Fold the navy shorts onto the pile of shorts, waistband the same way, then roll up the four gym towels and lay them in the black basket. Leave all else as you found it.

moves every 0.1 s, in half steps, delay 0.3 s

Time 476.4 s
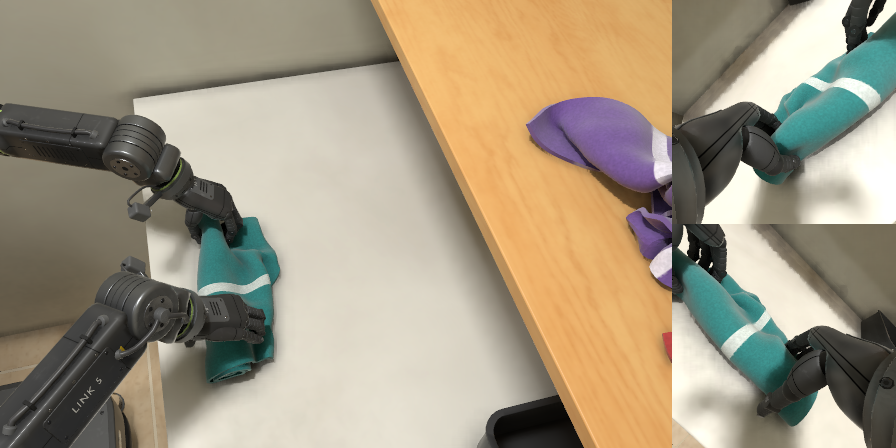C554 R469702349491599506591506540078t513494605i518585606m503584605r490584602l477583589e414650272 L461705391494599490401493491024t513479605i517442605m503443605r489448602l477447592e367659410

hold
hold
Rt500502500m500497500r500497500l500498501
Rt500508500i500494500m500491500r500492500l500494503
Rt500511500i500491500m500488500r500488500l500490504
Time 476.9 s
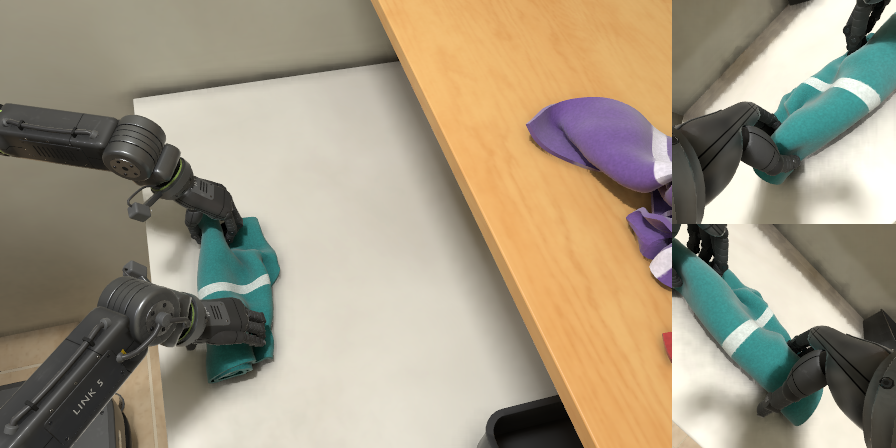C554 R469705349491599506591506540078t513494605i518585606m503584605r490584602l477584588e413651272 L461705391494599490401493491024t513479605i517442605m503443605r489448602l477447592e367659410

Rt500510499i500491499m500488500r500488500l500490503
Rt500509499i500492499m500488500r500488500l500489501
Rt500511500i500490500m500489500r500490500l500489500
Rt500505500i500488500m500495500r500495500l500496500
Rt500504500i500495500m500496500r500496500l500497500
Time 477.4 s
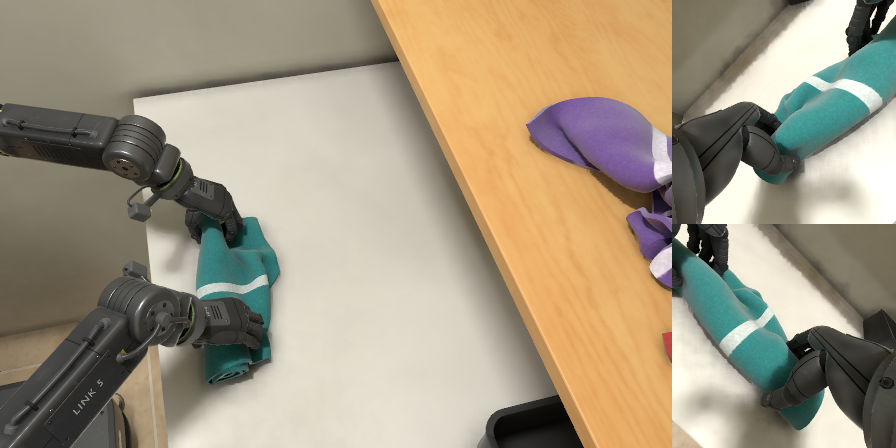C554 R469704349491599506591506540057t513505605i518576606m503573605r490573602l477575592e413651272 L461705391494599490401493491024t513479605i517442605m503443605r489448602l477447592e367659410

R500500500t500503500i500495500r500498500
Rt500504500
Rt500507499i500495499m500498499r500496500l500496500
Rt502523494i499487497m500493498r500494500l500494500
